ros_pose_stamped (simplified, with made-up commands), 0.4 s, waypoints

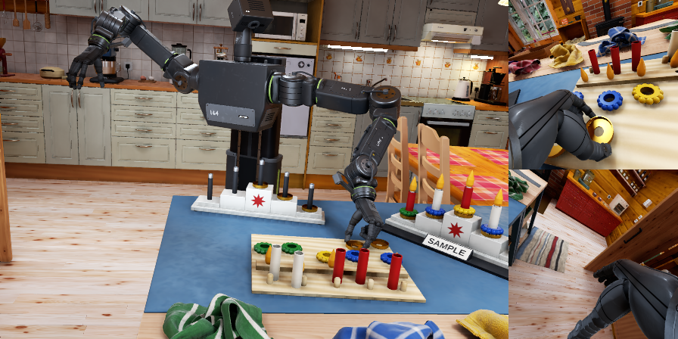R 493 -282 336, 0 0 -100, 100 0 0, 81, tips 13 -10 103, 18 89 104, 3 90 105, -11 90 102, -24 88 86. L 457 550 21, 34 -22 -91, -55 -84 0, 28, tips 13 -10 105, 13 -66 106, 5 -36 60, -8 -34 53, -18 -32 48. Base. Camera 1519 724 480, -88 -39 -26, -42 91 7
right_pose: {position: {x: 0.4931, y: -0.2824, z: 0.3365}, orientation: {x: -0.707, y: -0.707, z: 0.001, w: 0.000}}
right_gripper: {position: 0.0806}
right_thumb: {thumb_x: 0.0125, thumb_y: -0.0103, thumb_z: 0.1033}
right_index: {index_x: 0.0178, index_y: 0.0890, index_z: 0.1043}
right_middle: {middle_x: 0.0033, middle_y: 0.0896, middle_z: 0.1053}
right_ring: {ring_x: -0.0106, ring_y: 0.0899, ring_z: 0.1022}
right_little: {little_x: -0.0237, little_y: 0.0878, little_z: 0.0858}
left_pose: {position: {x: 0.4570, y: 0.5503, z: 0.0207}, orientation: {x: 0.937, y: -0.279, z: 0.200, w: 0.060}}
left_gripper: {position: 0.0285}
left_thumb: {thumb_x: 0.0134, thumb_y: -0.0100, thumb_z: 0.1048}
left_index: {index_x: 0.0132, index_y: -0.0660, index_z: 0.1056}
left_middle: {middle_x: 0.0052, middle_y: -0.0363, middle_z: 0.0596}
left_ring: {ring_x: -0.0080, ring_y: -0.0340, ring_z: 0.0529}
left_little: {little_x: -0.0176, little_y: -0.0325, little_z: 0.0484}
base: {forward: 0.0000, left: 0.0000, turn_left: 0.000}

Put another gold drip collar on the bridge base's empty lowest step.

right_pose: {position: {x: 0.4938, y: -0.2815, z: 0.3364}, orientation: {x: -0.707, y: -0.707, z: 0.000, w: 0.000}}
left_pose: {position: {x: 0.4540, y: 0.5216, z: 0.0471}, orientation: {x: 0.919, y: -0.334, z: 0.196, w: 0.070}}
left_gripper: {position: 0.0124}
left_thumb: {thumb_x: 0.0134, thumb_y: -0.0215, thumb_z: 0.1038}
left_index: {index_x: 0.0131, index_y: -0.0580, index_z: 0.1044}
left_middle: {middle_x: 0.0052, middle_y: -0.0363, middle_z: 0.0562}
left_ring: {ring_x: -0.0080, ring_y: -0.0340, ring_z: 0.0500}
left_little: {little_x: -0.0171, little_y: -0.0325, little_z: 0.0452}
